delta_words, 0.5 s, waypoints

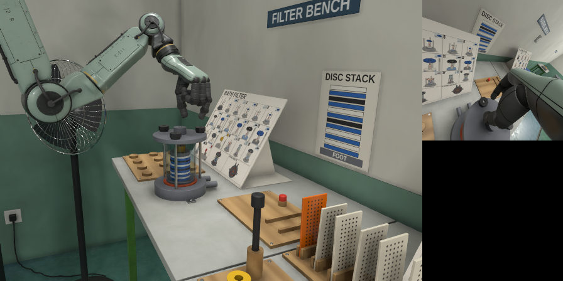R -50 133 908, 1 100 0, 88 -1 -48, 20, tips 18 28 149, 20 84 150, 9 52 85, -14 50 76. Base. Camera 353, 0 23 97, 100 -1 0

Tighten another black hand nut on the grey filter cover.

R left 25 up 5 away 2 ccw 32 open 1t501500500i500500500m500500504r500499503 B500500500
